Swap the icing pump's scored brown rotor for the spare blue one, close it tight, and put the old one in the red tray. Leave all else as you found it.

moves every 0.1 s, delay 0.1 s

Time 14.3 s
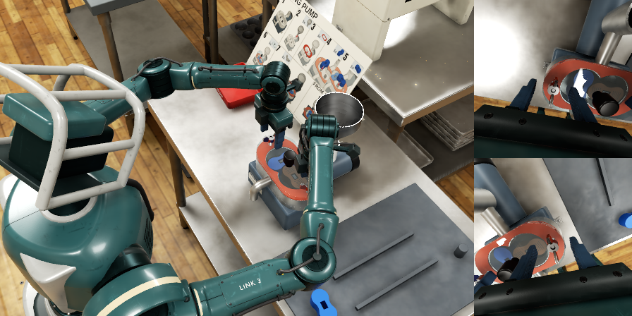C552 R547753424500600500523500403060e534709351 L524753464500600500549500413060e451712478

hold
R500500500500500500494
L500500501500500500494
R500500500500500500494
L500500500500500500494
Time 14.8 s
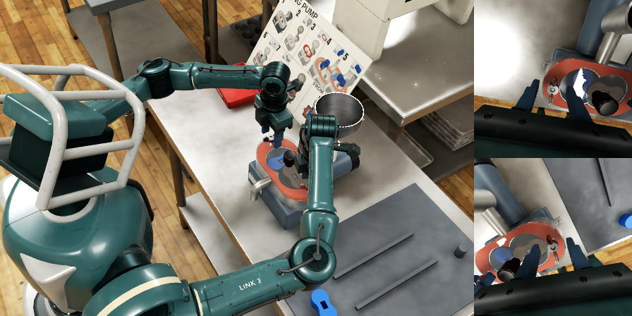C552 R547753424500600500523500403048e534709351 L524753464500600501549500413048e451712478

R500500500500500500494
L500500500500500500494
R500500500500500500494
L500500500500500500494
R500500500500500500494
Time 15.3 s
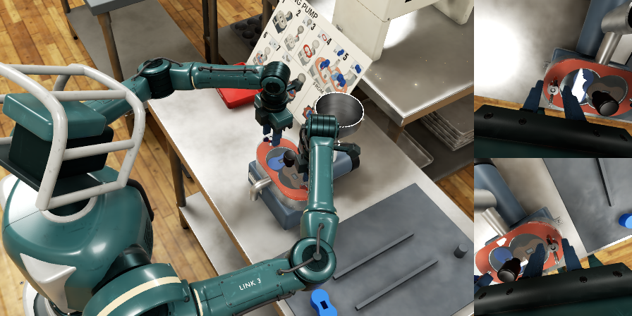C552 R547753424500600500523500403030e534709351 L524753464500600501549500413036e451712478

L500500500500500500494
R500500500500500500494
L500500500500500500494
R500500500500500500494
L500500500500500500494
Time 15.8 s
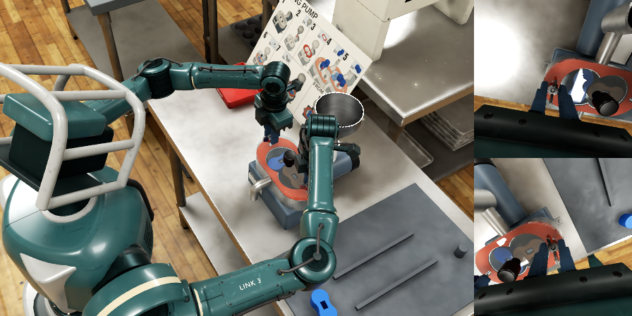C552 R547753424500600500523500403020e534709351 L524753464500600501549500413020e451712478

hold
hold
R500500500500499500500 L500500500500499500500
R500499500500492500500 L500499500500492500500
R500498500500486500500 L500498500500487500500e501497500
R500498500500489500500 L500498500500490500500
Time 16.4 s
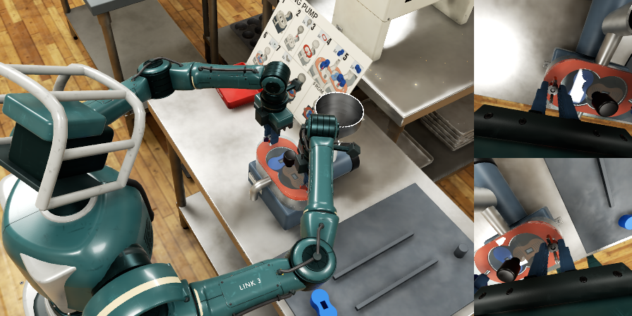C552 R547753424500600500528500404019e534709351 L524753464500600500553500415019e451712478

hold
hold
R500493500 L500493500
R500487499 L499486500
R500482493 L493482503
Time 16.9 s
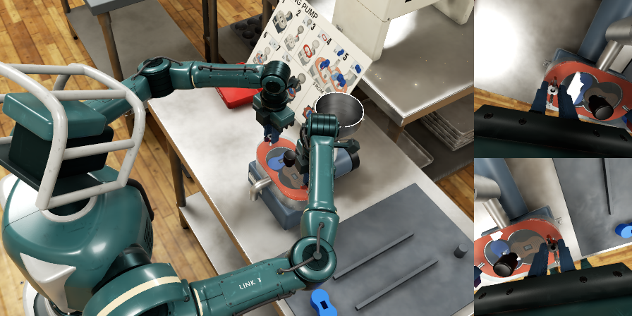C552 R547752424500600500537500407019e534708351 L524752464500600501560500420019e451711478

R500483484 L484483507
R500488470 L471489514
R500496458e513497457 L459496520e462496525
R500505451e512500449 L453505523e454496526
R499512452e508504450 L455512521e452500522
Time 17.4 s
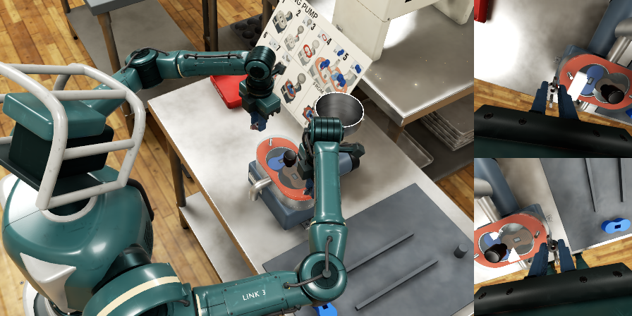C552 R547745412500600500537500407019e538706339 L512745470500600501560500420019e441708485

R499527460e503515459 L463527517
R500539471e500519470 L473540513
R501547484 L486549507
R501551493 L494553503
R500552499 L499553501500499500500
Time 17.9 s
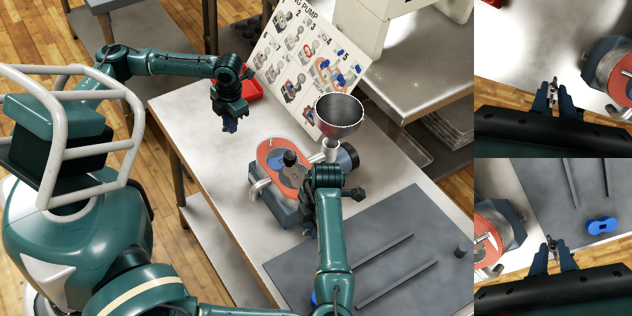C552 R546760394500600500537500407019e539712320 L496761478500600500560500420019e422713493

R500551500 L500553501
R500543500 L500545500
R500533500 L500536499
R500522501 L500524500
R500515500 L500516500
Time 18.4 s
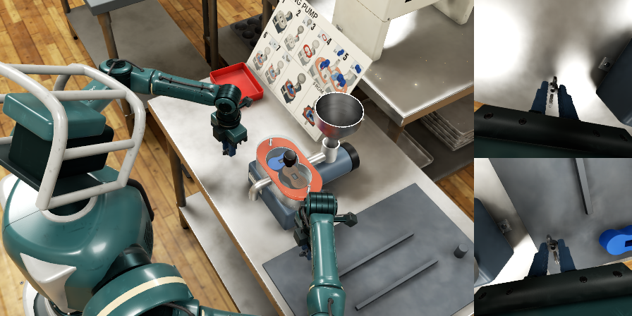C552 R546784393500600500537500407019e537723320 L495786478500600500561500421019e421724491

R500510500 L500510500
R500507500 L500508500
R500504500
hold
hold
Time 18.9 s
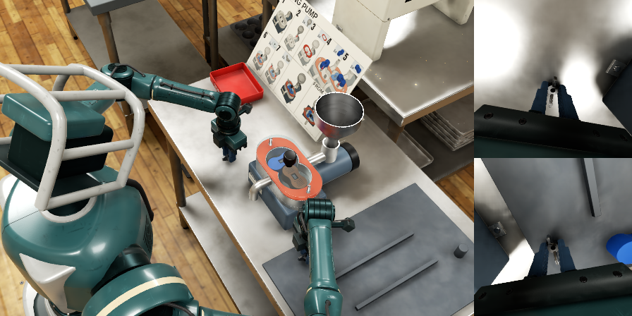C552 R546789393500600500537500407019e536725320 L495791478500600501561500421019e421726490

R500500500 L500500500
hold
hold
hold
R501501500500500500519 L500501500500500500519
hold
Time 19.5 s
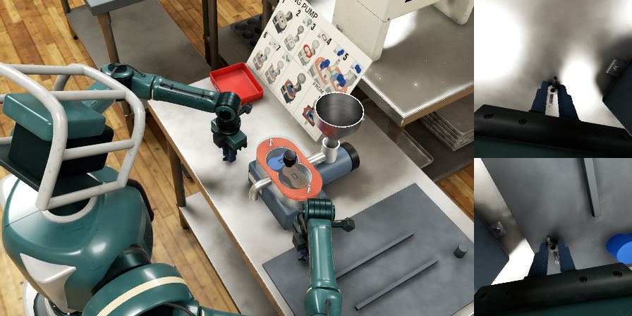C552 R546789394500600500537500407019e536725320 L495791478500600500561500421019e421726490

R500500500
hold
hold
hold
R500498500 L501497500
R500492500 L500492500
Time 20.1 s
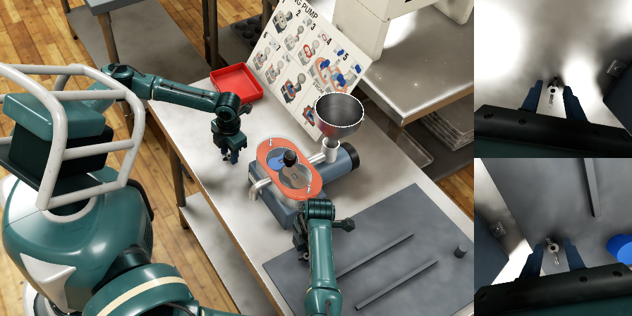C552 R546789394500600500537500407038e536725320 L495792478500600501561500421038e421726490

R499481501501500499500 L501484500500499500500
R498466503502498497500 L501472500500496500500
R497455506504495495522 L502466501500492500514
R496450511507493491500 L504469502500488500500
R494450514509491488500 L506475502499484500500
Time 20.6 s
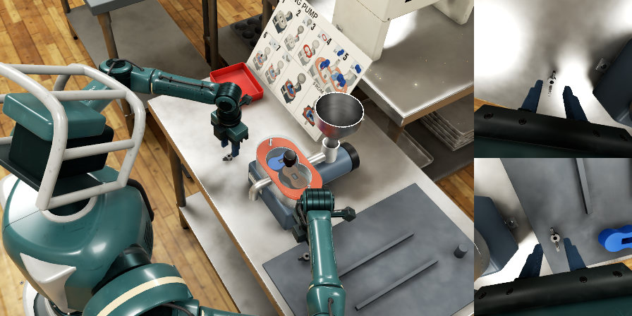C552 R546776395504600503540501408043e538720319 L496781478500600501566500424040e421722491

R493451517510490487500 L507477502499482500500
R493454520510490487500 L506478502500482501500
R491461524509490487500 L506478502500483501500
R490469528509490488500 L506478501500483500500
R489475533510490488500 L507478502500482500500
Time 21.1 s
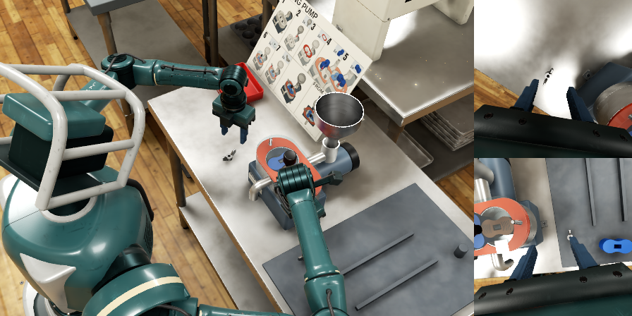C552 R542752405525594522556505417060e539711319 L499768479500600500585500448052e425718491

R488482537510490487500 L507478502500482500500
R486490541510490487500 L506478502500483500500
R485495544510490487500e497500528 L506477502500483500500
R485498544510490488500 L506478502500482500500
R487498539509491489500 L506479502500483500500
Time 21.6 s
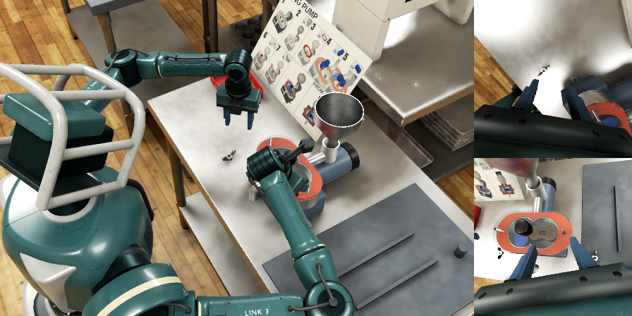C552 R536743425540581544571503430060e539709331 L502756480500600500598500478052e429714490

R490499528506494492500 L506480502499484500500
R494500517504496496500 L506481502499486500500e506488499
R498500507502498498500 L504487501500490500500e505491499
L502493500500494500500
R500500500 L501497500
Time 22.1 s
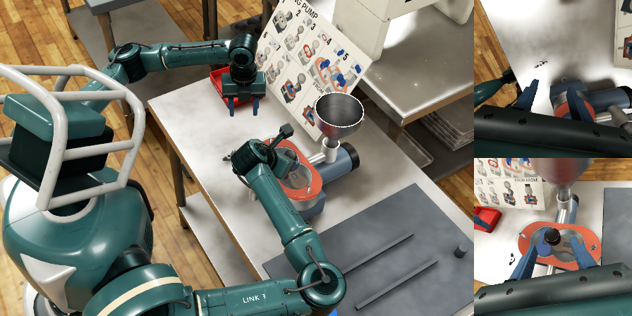C552 R532743438544571555578500438060e537711339 L505746481500600500600500505052e432709490

hold
hold
hold
R502503502
R505507505
R507512509
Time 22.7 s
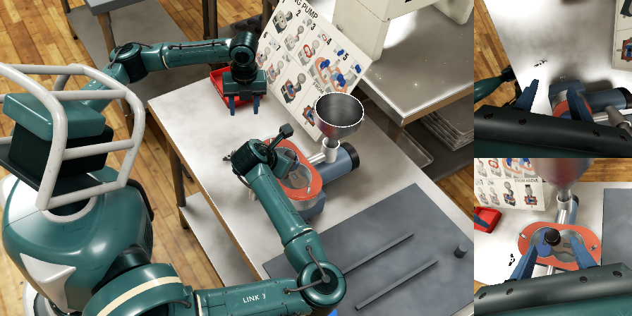C552 R532743438544571555578500438060e537711340 L505746481500600499600500507052e433709489

R509515512
R509515512
R509514511
R507512509
R505509507
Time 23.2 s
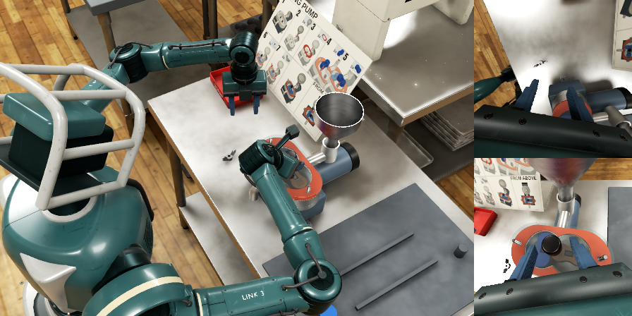C552 R537750444544571555578500438060e536715343 L506746481500600500600500507052e433709489

R503505504
hold
hold
R500500499500500501460
R500500499500501501460
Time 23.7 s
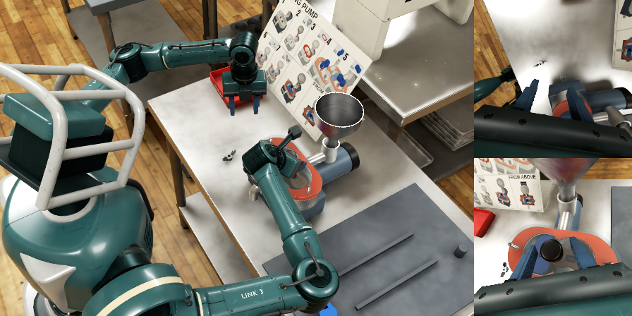C552 R538753446544571555578500438060e535716344 L506746481500600499600500507052e433709489

R500500500500501500460
R500500501500500500460
R500500500500500500460
hold
hold
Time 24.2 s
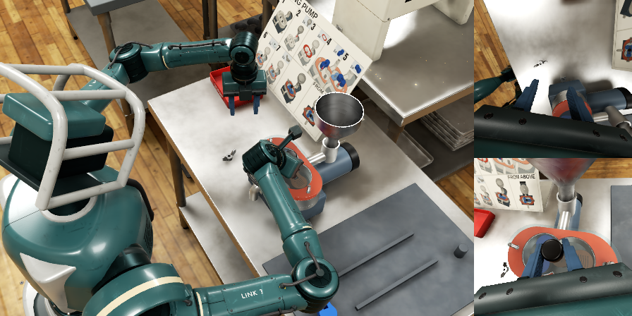C552 R538753446544571555578500437033e535716344 L506746481500600499600500507052e433709489

hold
R500493500
R500487500
R500479500
R500476499
R502476497e503484497
R506480492
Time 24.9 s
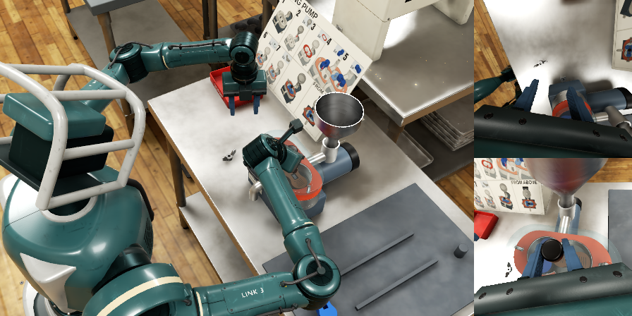C552 R538746446544571555578501437033e536713344 L506746481500600499600500507052e433709489

R514486481
R522493470
R530497462 L503500495501498500500
R532499459 L508500489501496500500
R533499458 L516500478500493501500
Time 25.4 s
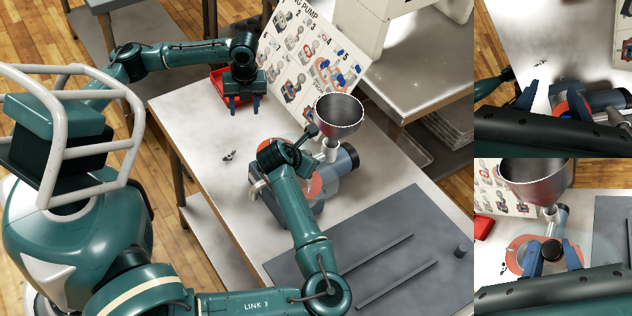C552 R547740434544571555578501437033e539709331 L506746480500600500600500508052e433709489

R532499458 L522499469500490501500
R533499458e497497455 L527499463500489500500
R533499457e494496456 L528499461500488500500
R532498458500500499500e492496457 L529500460500487500500
R532499457e490496460 L530500459500486500500
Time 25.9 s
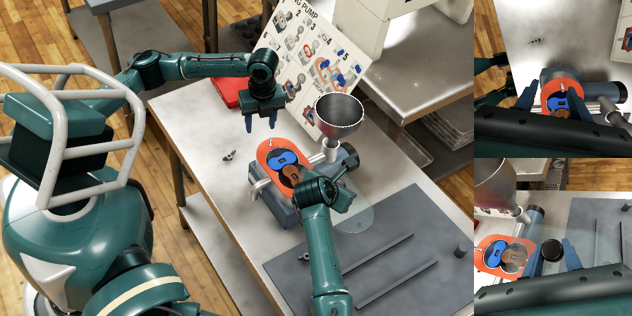C552 R564740412544571555578501437033e538709307 L517745465499600500597501525052e447709481

R532501458 L529502460500487500500
R533502458 L530503461500488499500
R531513460 L527510466500491499500
R528522464 L524515471500495500500
R521535473 L518516481500498500500
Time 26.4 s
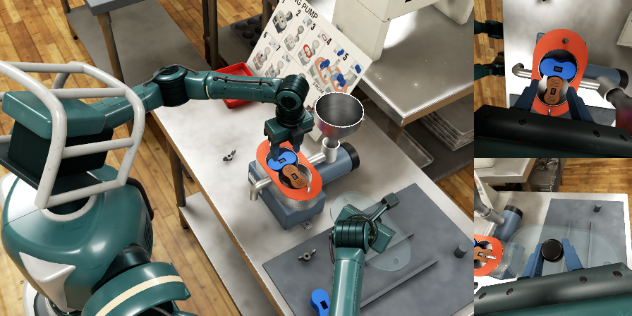C552 R580742389544571555578500438033e532708288 L533747444499600500589500546052e463708466

R513544483 L511512489
R506550492 L504507496
R501551497
R499548500e502513507 L500500500
R499542500
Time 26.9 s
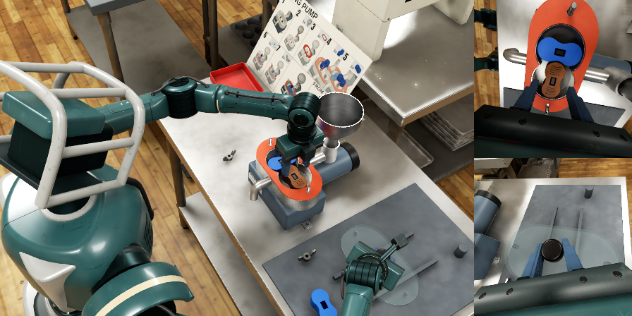C552 R587766381544571555578500437033e529715284 L538753438499600500588501548052e467710459

R500529500
R499517499
R499510500
R500508500
hold
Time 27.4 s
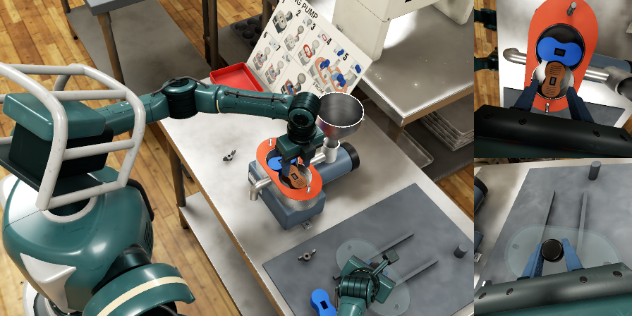C552 R587781381544571555578500437033e529720287 L538753438499600500588500548052e467710459

hold
hold
R500501500500500500525
hold
hold
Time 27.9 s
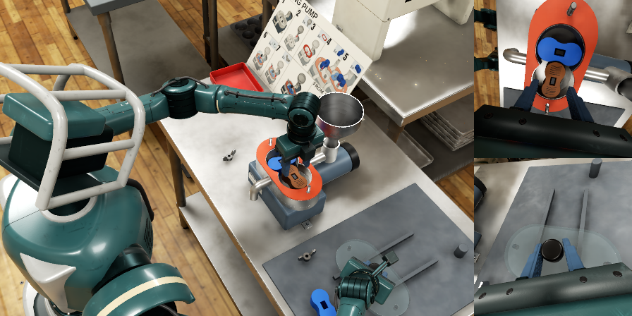C552 R587782381544571555578500437040e529720287 L538753438499600500588500548052e467710459

hold
hold
hold
R498497498499500500500
R495491495498499500500
R491480489497496500500
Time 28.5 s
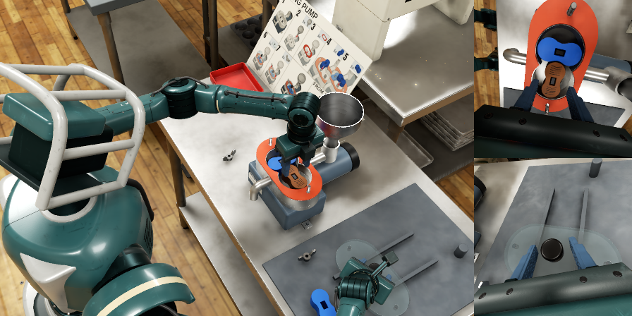C552 R586782381544571555578500437058e529720287 L538753438499600500588500548052e467710459

R485471483495493501500
R482472482492490501500
R482482487489487502500
R483492491488485502500
R483497492488485502500
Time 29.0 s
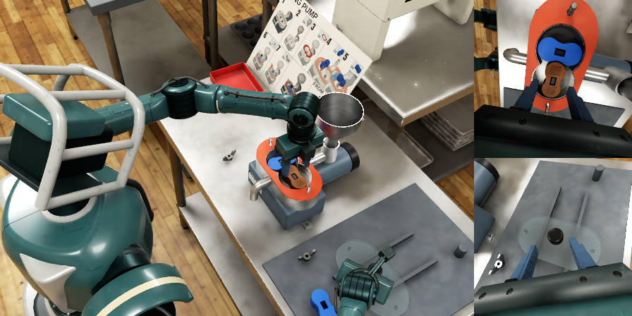C552 R579770373535578552586495449058e527713279 L538753438499600500588500548052e467710459

R483498492488485502500
R484497492487485502500
R484497492487485502500
R485499492488485501500
R484501491488485501500
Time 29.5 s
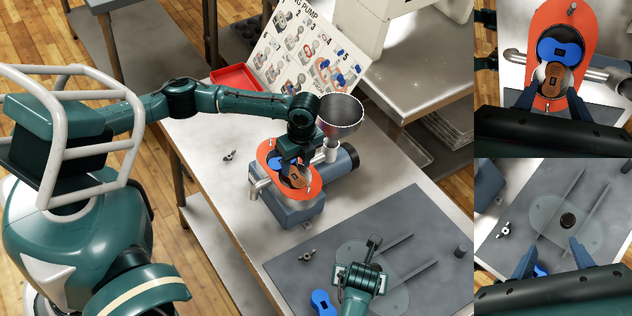C552 R569768369518590539597490480058e528710280 L538753438499600500588500548052e467710459

R484503491487485502500
R484506492487485502500
R484508491487485502500
R484509490488486502500
R484509490488485502500e505497509
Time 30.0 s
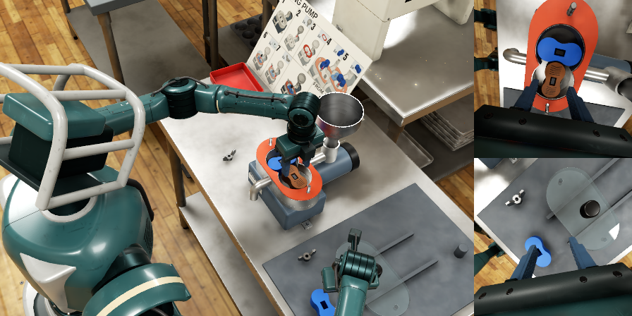C552 R562770365507597523599491507058e529709283 L538753438499600500588500548052e467710459

R484510491488485502500
R485509491488486501500
R488508492490488501500
R492505494493492501500
R496503497496496501500
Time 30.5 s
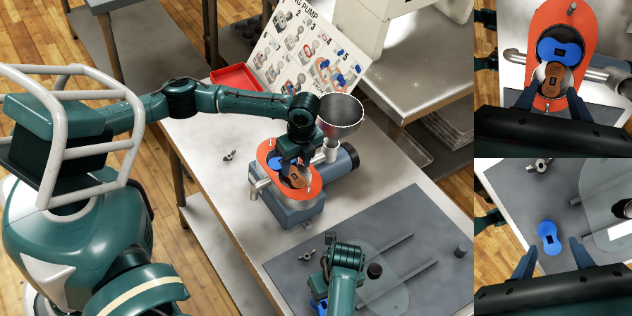C552 R554775360501600503594498533058e532709287 L538753438499600500588500548052e467710459

R498501499
hold
hold
R500505501 L500505500500499500496
R500510501 L500511499500499499500
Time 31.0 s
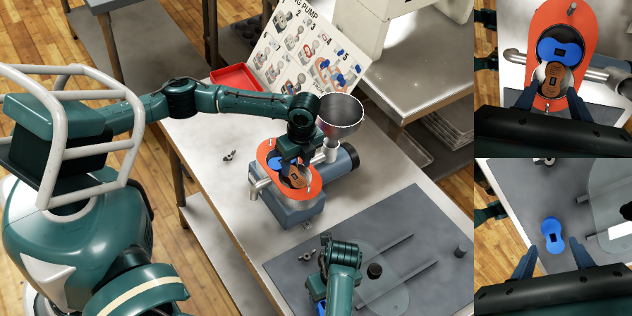C552 R553776359500600500593500536058e532709288 L538753438499600500588500548048e467710459

R499515501501499500500 L500516499
R500517501 L500517500500499500500e498506501
R500519500500500499500 L501517500e498505500
R500517500 L501516500
R500514500 L500514499
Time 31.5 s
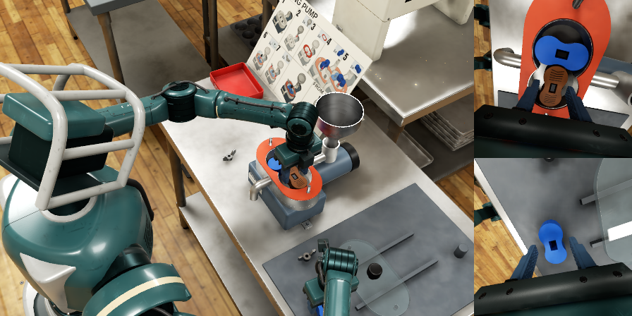C552 R552784359500600500593500537058e532712289 L538761438500600500587500549048e466713460

R500511500 L500510499
R500506500 L500506500
hold
R500500500
R500500500500500500460 L500500500500500499460
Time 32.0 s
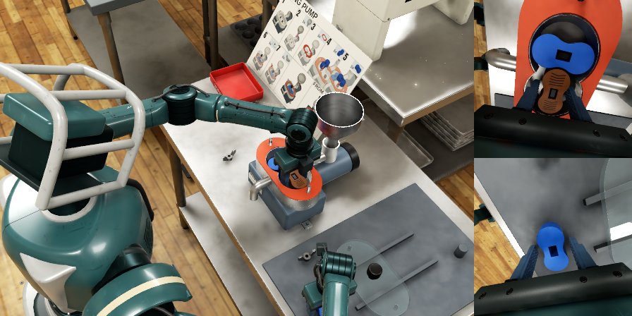C552 R553788359500600500593500537058e532713290 L538765438500600500587500549048e466716459

R500500500500500500460 L500500500500500500460
R500500500500500500460 L500500500500500500460
R500500500500500500460 L500499500500500500463
R500500500500500500460
hold
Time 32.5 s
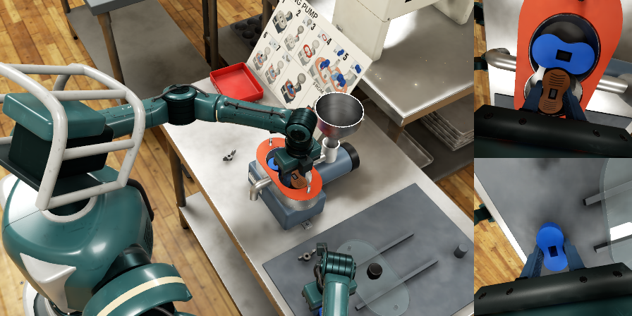C552 R553788359500600500593500537037e532713290 L538765438500600500587500549036e466716459

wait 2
R500492500 L500494500
R500483500 L500489500
R500468503500499500500 L500484500
R499458509500498500500 L500482500
R499455521500498500500 L500479500
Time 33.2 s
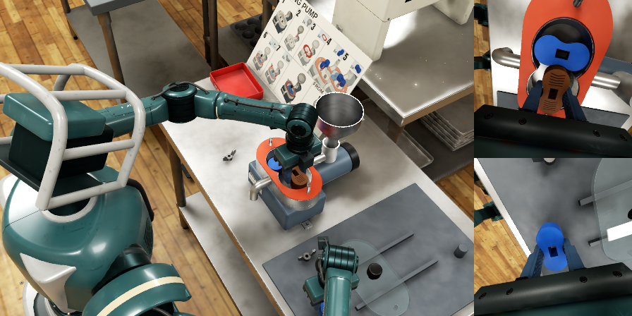C552 R553778360501600500593499538036e532711289 L538760438500600500587500549036e466714460

R498459532500498500500e512484528 L499477501500501500500
R497463540500497500500e513486535 L494472508500504500500
R497466543500497500500e512489541 L487470518500507500500
R496467545500498500500e511488543 L479479529500512500500
R496468546500498500500 L473492538500517500500
